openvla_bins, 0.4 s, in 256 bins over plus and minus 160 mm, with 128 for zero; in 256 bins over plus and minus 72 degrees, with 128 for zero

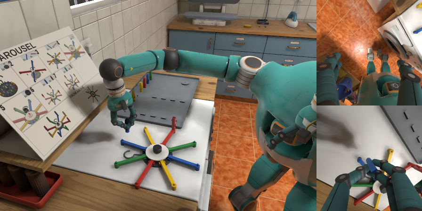R -120 74 830, 12 79 60, 84 -40 36, 0, tips 0 -5 144, 12 14 147, -12 0 143. L 328 132 503, 1 84 54, -51 -46 73, 126, tips 0 75 145, 12 -74 147, -12 -74 147. Base. Camera 589, -1 -84 -54

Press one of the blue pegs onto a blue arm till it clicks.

124 136 119 129 124 125 1 128 127 129 128 127 127 128 128 128 128 128 128 128 128 128 255 128 128 128 128 128 128 128 128 128 128 128 128
